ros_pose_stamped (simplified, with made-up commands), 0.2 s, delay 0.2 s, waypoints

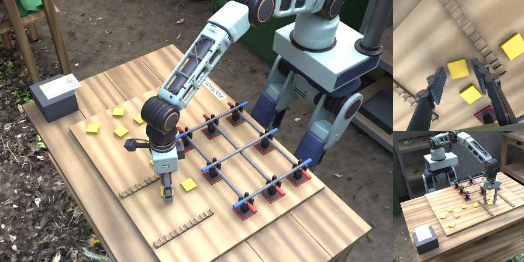R 681 135 895, -1 0 -100, -43 -90 0, 52. Base. Camera 1027 765 1893, -39 -55 -73, -82 57 0
pose: {position: {x: 0.6810, y: 0.1348, z: 0.8947}, orientation: {x: 0.976, y: -0.219, z: -0.003, w: 0.002}}
gripper: {position: 0.0518}
base: {forward: 0.0000, left: 0.0000, turn_left: 0.000}

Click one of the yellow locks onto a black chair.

pose: {position: {x: 0.6817, y: 0.1348, z: 0.8896}, orientation: {x: 0.976, y: -0.219, z: -0.002, w: 0.001}}
gripper: {position: 0.0510}
